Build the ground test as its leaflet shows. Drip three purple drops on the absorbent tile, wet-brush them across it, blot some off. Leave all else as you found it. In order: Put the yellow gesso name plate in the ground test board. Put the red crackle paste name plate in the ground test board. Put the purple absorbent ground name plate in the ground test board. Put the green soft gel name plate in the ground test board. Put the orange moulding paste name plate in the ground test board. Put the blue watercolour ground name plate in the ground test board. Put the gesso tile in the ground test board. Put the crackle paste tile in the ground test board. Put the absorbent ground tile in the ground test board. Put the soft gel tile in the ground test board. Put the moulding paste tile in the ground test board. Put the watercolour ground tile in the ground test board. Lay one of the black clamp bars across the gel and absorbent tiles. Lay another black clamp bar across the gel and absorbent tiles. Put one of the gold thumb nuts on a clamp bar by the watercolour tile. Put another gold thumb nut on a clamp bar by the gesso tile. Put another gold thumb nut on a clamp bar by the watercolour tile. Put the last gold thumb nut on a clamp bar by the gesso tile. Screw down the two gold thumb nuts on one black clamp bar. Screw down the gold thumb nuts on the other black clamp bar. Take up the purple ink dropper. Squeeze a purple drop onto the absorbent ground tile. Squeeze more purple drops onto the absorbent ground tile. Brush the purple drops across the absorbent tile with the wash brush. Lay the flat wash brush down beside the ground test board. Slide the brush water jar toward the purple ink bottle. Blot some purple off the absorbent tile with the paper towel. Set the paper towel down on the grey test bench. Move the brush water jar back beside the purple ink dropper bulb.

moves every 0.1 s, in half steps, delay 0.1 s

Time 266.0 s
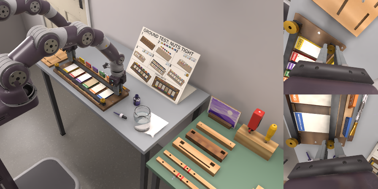C543 R476745517500600500548500587025e443636483 L396744596500600500535500594025e367637556

R498498498500504500512 L498498500500502500512
hold
hold
hold
R500486498 L500486496
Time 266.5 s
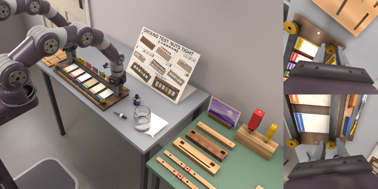C543 R476745516500600500550500587037e443636483 L396744596500600500536500593037e367637556

R498464498500498500500 L500462496
R497452494500480500500 L496450496500480500500
R489458489500448500500 L489458489500446500500
R485470485500420500500 L485472485500418500500
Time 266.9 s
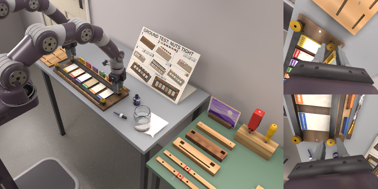C543 R476739516501600500545500589037e442630482 L396738595500600501531499595037e367631555

R483482483500402500500 L483484483500402500500
R482492480500394500500 L481490482500394500500
R482494480500392500500 L481492482500392500500
R482494480498392500500 L480494480498392500500
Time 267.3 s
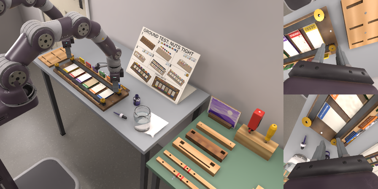C543 R472735513501600501479499598037e441624481 L393734592501600501464499593037e365625554

R482494480498394500500 L482494480500392500500
R482492480500392500503 L482494480500392500503
R482492480500392500500 L482492480500392500500
R482494480498392500500 L480492480498392500500
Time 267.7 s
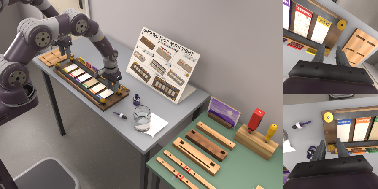C543 R469734509501600501415500553038e439620479 L389733589500600501408500539040e364621553

R482494480498392500500 L482494480500392500500
R482494480500394500500 L482494480500392500500
R482494480500394500500 L482492480500392500500
R482494478500392500500 L482492480500392500500
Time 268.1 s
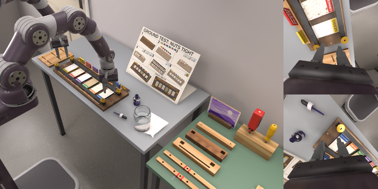C543 R465733505501600501403501477040e438617478 L385732585500600501408500461040e362618551

R482492480500392500500 L482494480500392500500
R484492481498392500500 L482494480500392498500
R482494480498392500500 L482494480500392500500
R482494480500392500500 L481492482500392500500
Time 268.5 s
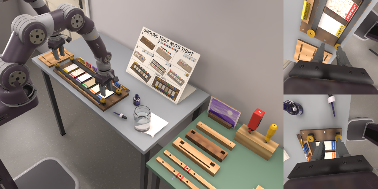C543 R461732501500600500449501414040e437614476 L381731581500600501464501407040e361614550

R482494480500394500500 L482494480500392500500
R484494481500400500500 L484496481500398500500
R485498483500410500500 L485498483500410500500
R489510487500434500500 L489508489500434500500
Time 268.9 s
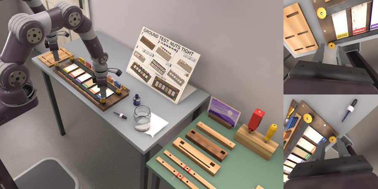C543 R458731498501600500524500403040e435611475 L378730577500600501540500409040e359612549

R493526493500466500500 L493524493500466500500
R496526498 L496528496
R500512500 L500514500500498500500
R500502498500500500500
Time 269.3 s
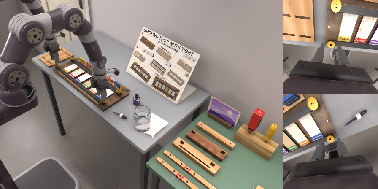C543 R456735496500600500552500415040e436614476 L376734576500600500566500425040e359614550

hold
hold
hold
hold
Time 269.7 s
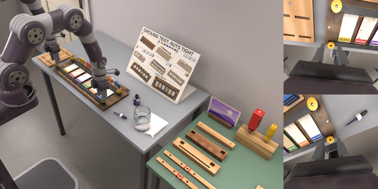C543 R456736496500600500553500415040e436614476 L376735576500600500567500426040e359615550

hold
R500516500 L498516496500502500500
R500532502502502500500 L498534496
R500534502 L500536496
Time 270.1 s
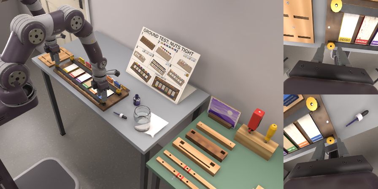C543 R456738496500600500552500415040e436615476 L376737575500600500566500425040e359616550

R498526498 L500528498
R498514498 L498516498
hold
hold
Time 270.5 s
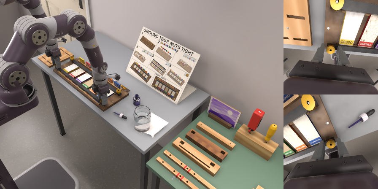C543 R456743497500600501552501414040e438621477 L376743576500600500566500425040e361622552

hold
hold
R500500498500500500460 L500498500500502500460
R500500498500506500500 L500498498500506500500
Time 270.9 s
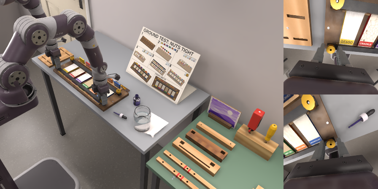C543 R456743497500600501552501414040e438621477 L376743575500600500566500425040e361622552

R498498498500518500500 L498498498500518500500
R498498498500554500500 L498498498500554500500
R498498498500590500500 L498498498500590500500
R498500498500606500500 L498500498500606500500
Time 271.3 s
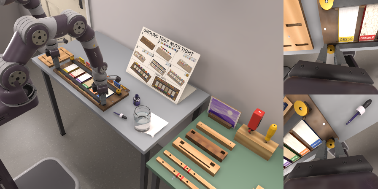C543 R456743497500600501526501403027e438621477 L376743576500600500543500410025e361622552

R498500498500610500500 L498500498500610500500
R498502498500612500500 L498502498500612500500
R498502498500612500500 L498500498500612500500
R498500498500612500500 L498500498500610500500
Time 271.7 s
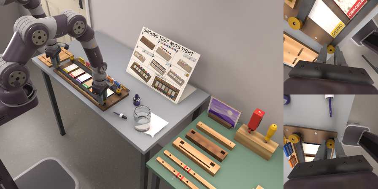C543 R456743497501600501448501415027e438621478 L376743576500600501464501407025e361622552

R498500498500610502500 L498500498500610500500
R498500498500610502500 L498500496500610500500
R498500498500612500500 L498500496500612500500
R498500498500612500500 L498500496500612500500
